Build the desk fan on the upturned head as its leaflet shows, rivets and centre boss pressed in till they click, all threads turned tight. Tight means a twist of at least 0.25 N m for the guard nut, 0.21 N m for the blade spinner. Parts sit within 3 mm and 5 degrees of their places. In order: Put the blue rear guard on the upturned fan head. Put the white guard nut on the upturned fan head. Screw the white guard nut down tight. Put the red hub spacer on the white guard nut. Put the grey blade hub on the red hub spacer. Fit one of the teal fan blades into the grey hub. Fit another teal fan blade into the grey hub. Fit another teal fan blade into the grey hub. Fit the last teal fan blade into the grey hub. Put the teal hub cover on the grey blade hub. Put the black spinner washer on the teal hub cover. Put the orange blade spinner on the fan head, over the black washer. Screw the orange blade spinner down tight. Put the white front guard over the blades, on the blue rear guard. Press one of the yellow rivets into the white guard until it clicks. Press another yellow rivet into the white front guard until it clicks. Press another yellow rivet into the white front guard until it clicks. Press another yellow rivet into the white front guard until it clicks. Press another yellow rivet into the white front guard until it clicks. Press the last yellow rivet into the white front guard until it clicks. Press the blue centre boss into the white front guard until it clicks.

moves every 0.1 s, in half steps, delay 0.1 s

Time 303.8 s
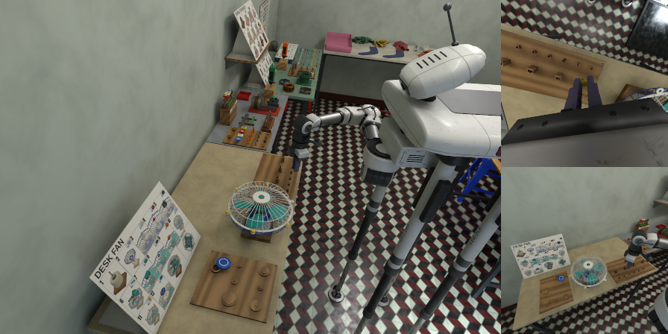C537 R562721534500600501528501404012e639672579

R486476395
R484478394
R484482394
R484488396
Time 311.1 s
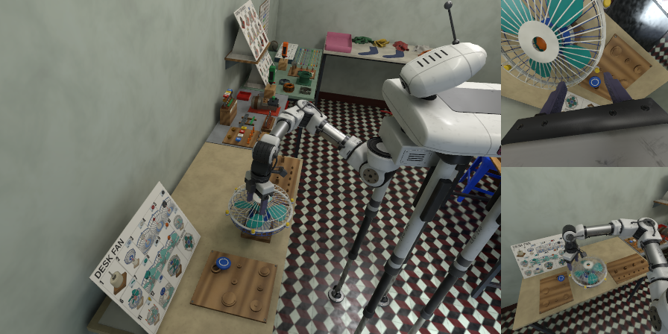C537 R514708460494600494556499417069e560656542

R424554438496482507500
R432566444496482507500
R441578452496484507500
R451590459498484506500
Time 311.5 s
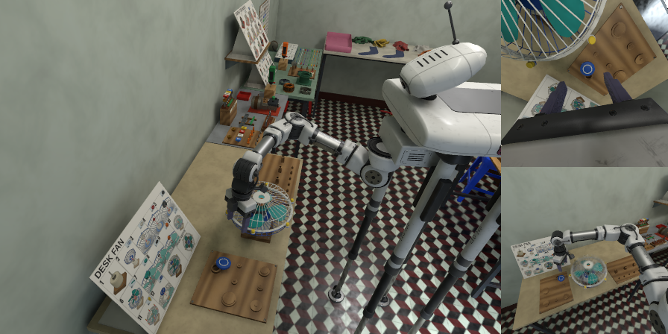C537 R497720445491599491567499426069e548666526

R463600469498484506500
R475604480498488506500
R486598491498492506500
R494586495
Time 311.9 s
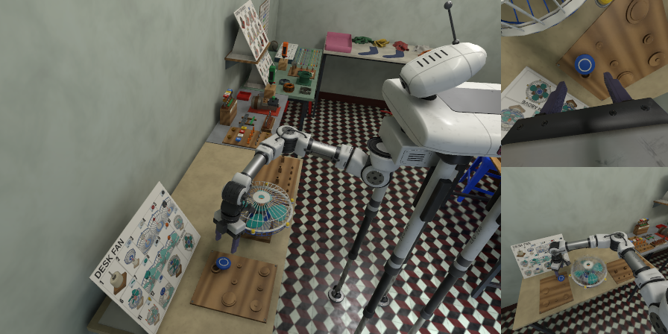C537 R490738440489599489573500432069e545674522

R497566500
R500544500
R500522500
R500506500
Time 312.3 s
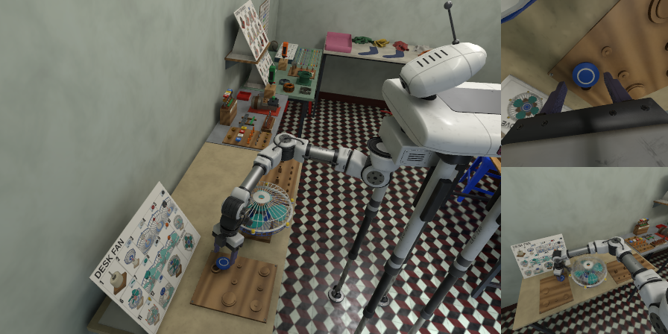C537 R489752439488599488575501433069e545681521

hold
hold
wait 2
R500500500500498500500
hold
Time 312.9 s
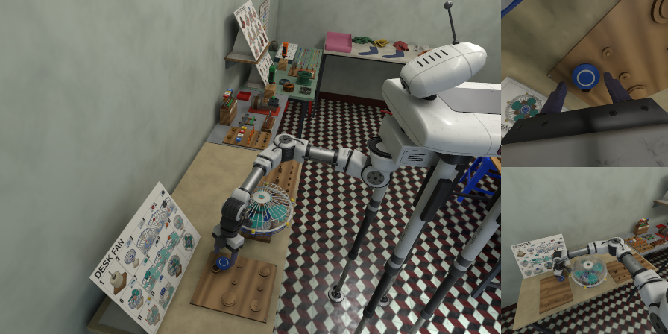C537 R489753439488598488575501434069e545682521

hold
R500502500
R500504500500502500500
R500508497
R500510497
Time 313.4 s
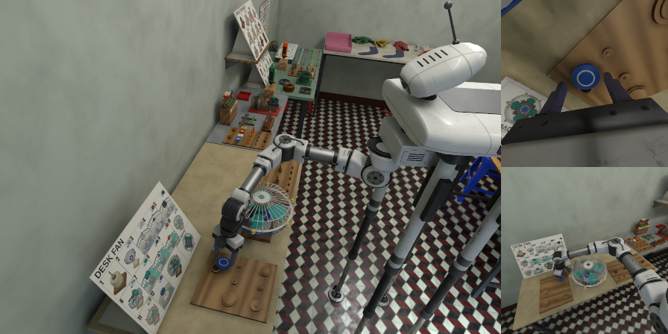C537 R489754439488598488575501433069e544682521

R500510497
R500510497500502500500
R500510497
R500510497
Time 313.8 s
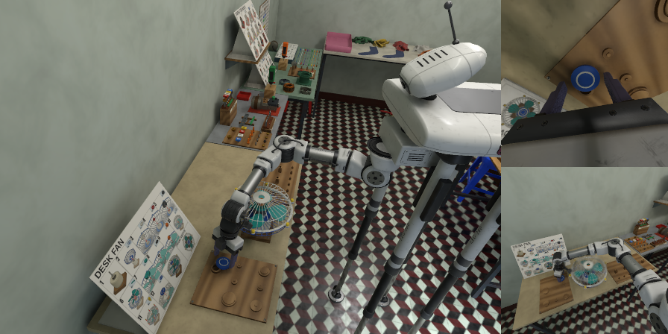C537 R489755438488598488574501433069e544683520

R498510499
R498510499
R498508499
hold
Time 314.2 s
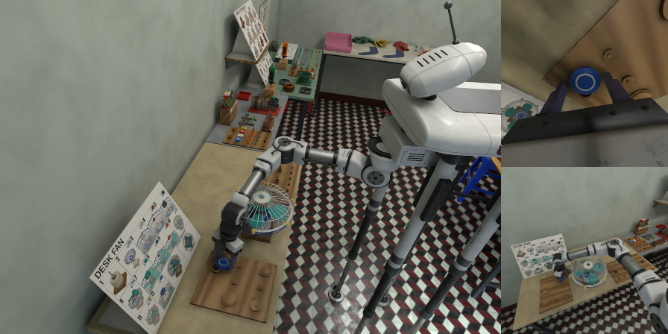C537 R489758438488599488574501433069e544684519

R500502500
hold
R500500500
R500500500500500500460
R500500500500500500460
R500500500500500500460
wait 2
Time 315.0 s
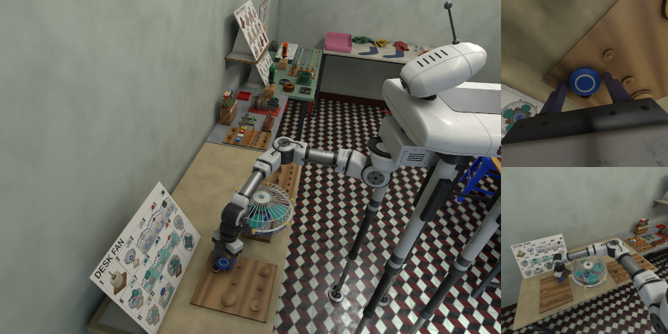C537 R489758438488598488574501433064e544685519

R500500500500500500460
R500500500500500500490
R500500500500500500490
R500500500500500500490
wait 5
R500482500e502500504
R500462500e500488503
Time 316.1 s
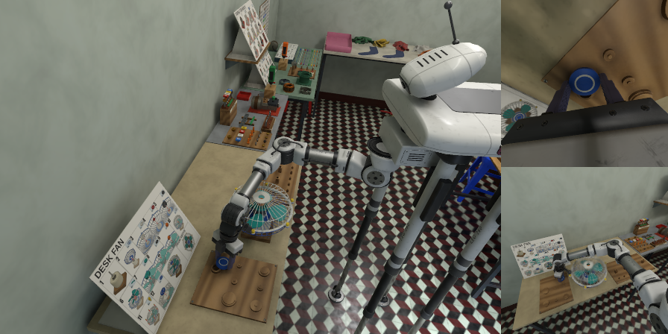C537 R489758438488599488574501433054e544685519

R500440503
R505424507501500498500
R510408513503500497500
R517398524504500495500
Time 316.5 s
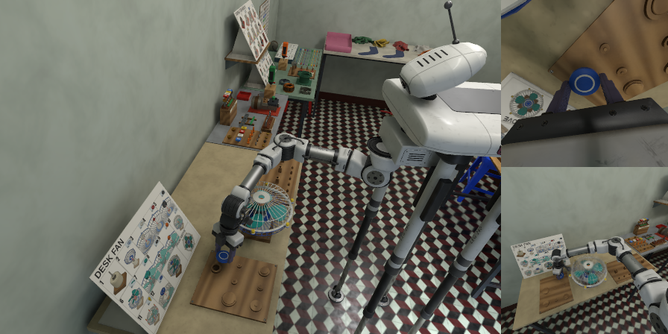C537 R489744439488599488574501433054e545677521

R523398535507500495500
R530402543507500495500
R535408552505500494500
R541414560506500492500
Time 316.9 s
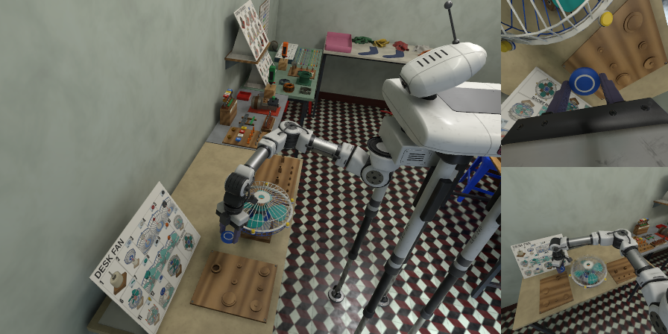C537 R494726445490599492574502433054e548668526

R548424568506500492500
R553432574506502492500
R556442580505502494500
R559452582505500494500
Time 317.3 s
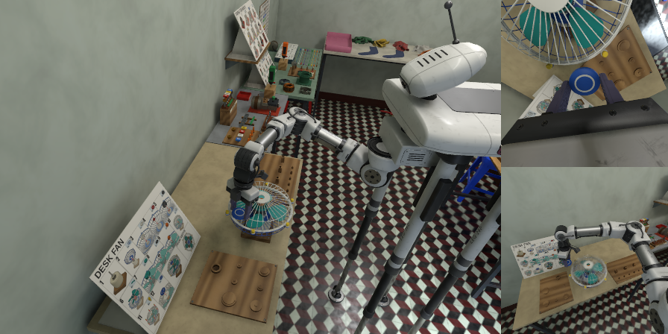C537 R504709459495600496574501433054e556658536

R562468588505500494500
R562484588505500494500e562496566
R556508577505500494500e554508557
R543528561e544516547
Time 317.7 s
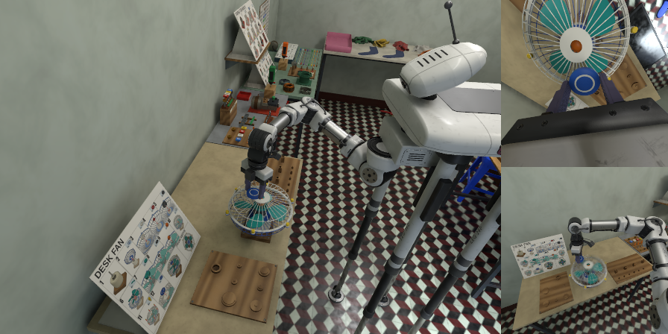C537 R518702479498600500574501432054e571655553

R525538536e527518530
R510536516e510520516
R503524505
hold
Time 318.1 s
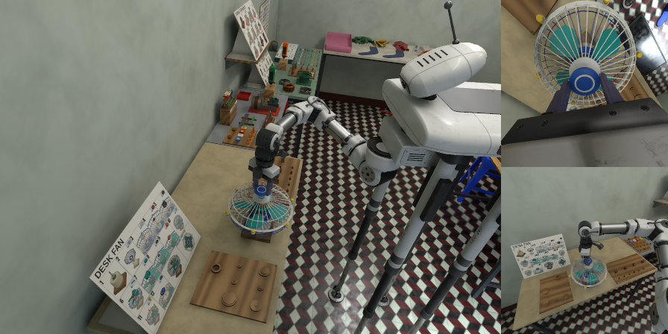C537 R523708485500600501574501433054e575657558

hold
hold
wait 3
R501502498
R501506498
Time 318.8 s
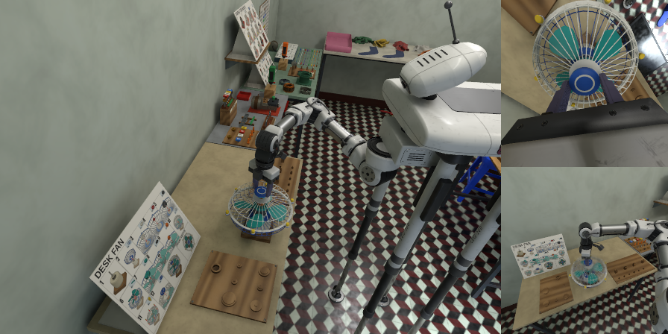C537 R523710485500600501574501432054e575658558

R501510498
R500512500499500502500
R498512499
R500512500
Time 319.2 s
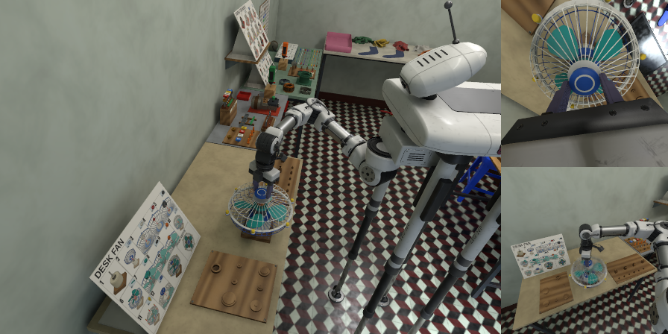C537 R523712485499600500574501433054e575659558

R500510500
R500510500
R500510500
R500508500
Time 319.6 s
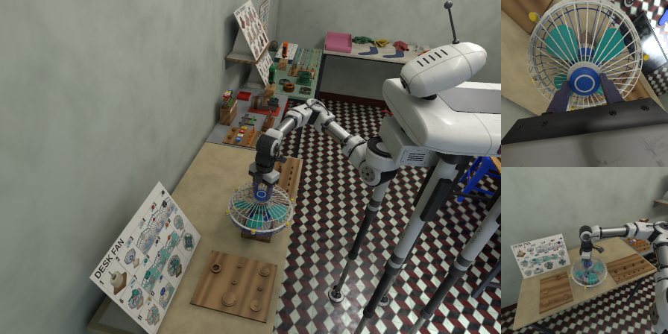C537 R523714485499600500574501432054e575660559

R500508500
R500512500
R500514500
R498514499
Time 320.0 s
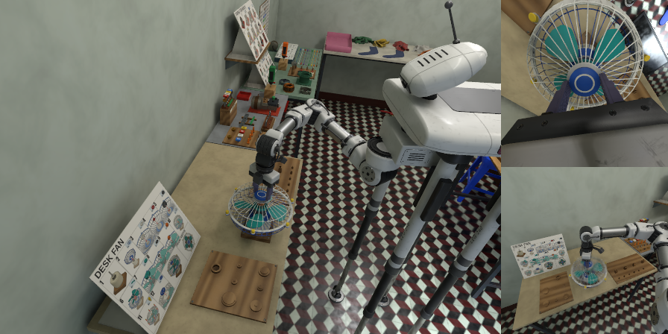C537 R523714485499600500574501432054e575660559

R498518499
R498520499
R498522499
R498524499
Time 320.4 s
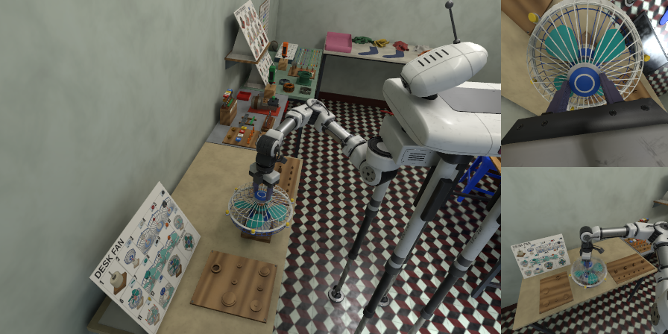C537 R523714485499600500574501432054e575661559

R498528499
R497502500
R498494499
hold
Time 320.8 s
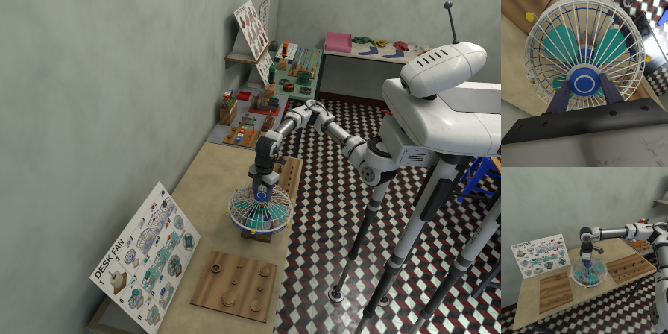C537 R523716485500600500574500432054e575661559

R498494499
hold
hold
R500500500500500500500
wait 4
R500500500500500500526
hold
hold
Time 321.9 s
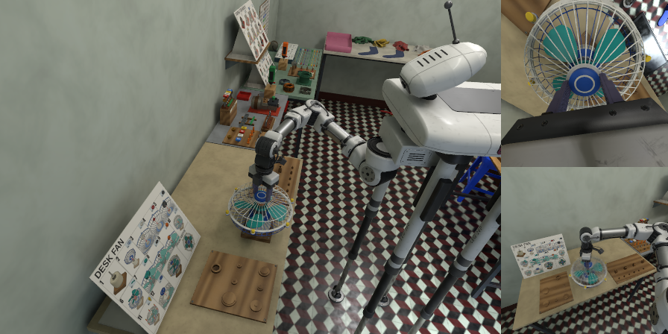C537 R523716485500600500574500432054e575661559

hold
hold
hold
hold
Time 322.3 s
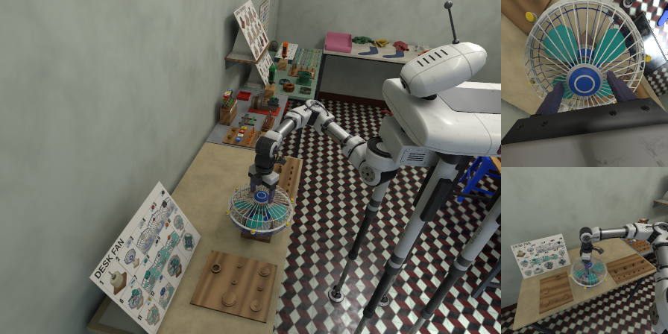C537 R523716485500600500574500432080e575661559

hold
R500492500
R498474499500500503500
R501456498
R508440499
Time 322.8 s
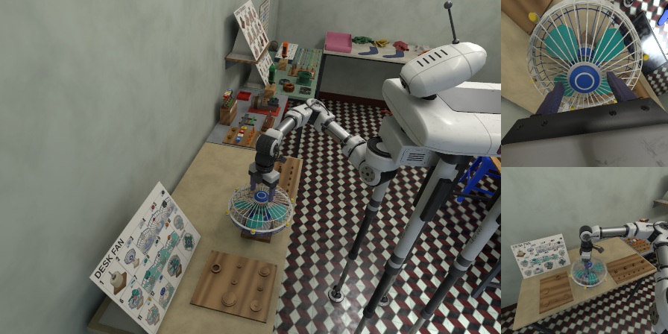C537 R523713485499600500574501432080e575660559

R522430502
R537426502
R553430502
R564438504
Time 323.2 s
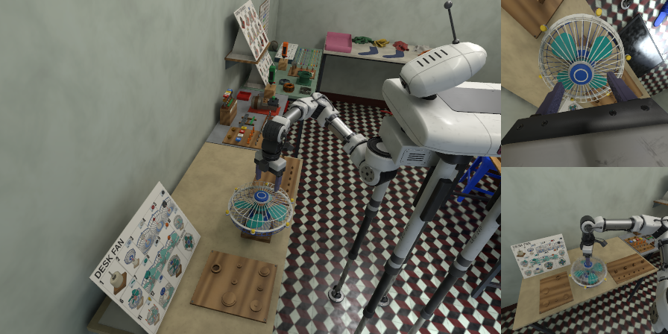C537 R529698485498600500574501432080e578653559

R566444505
R564452504
R553460502
R534468502
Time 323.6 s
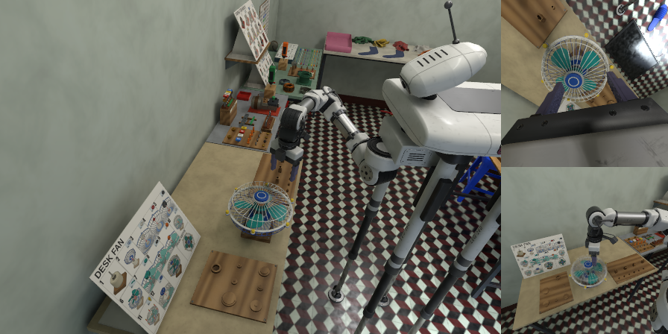C537 R542687486498600500574501432080e586647562

R517478501
R506490499
hold
hold
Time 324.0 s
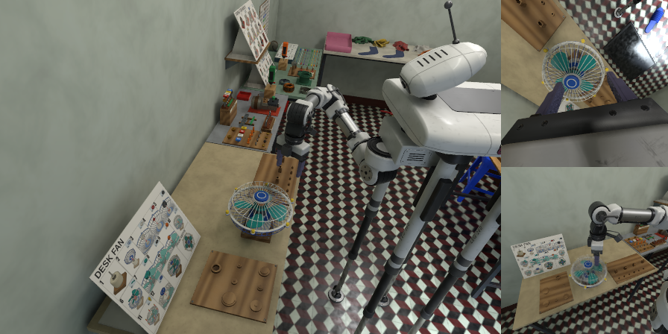C537 R546683486499600500574501432080e589645562

hold
hold
hold
hold
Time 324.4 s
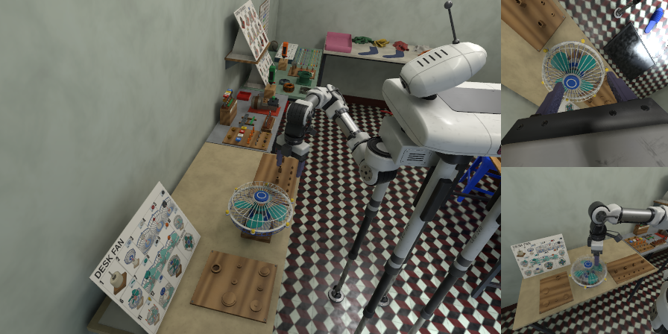C537 R546683486499600500574501432080e589645562

hold
hold
hold
hold
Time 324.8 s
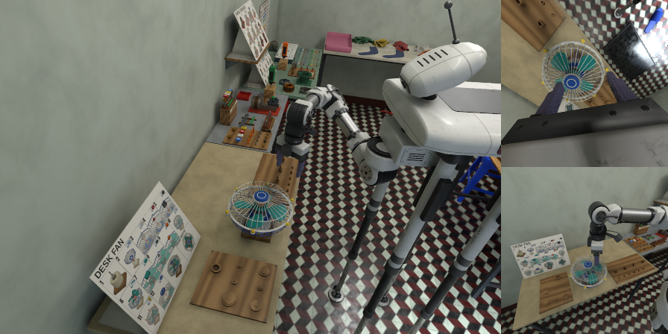C537 R546683486499600500574501432080e589645562

done
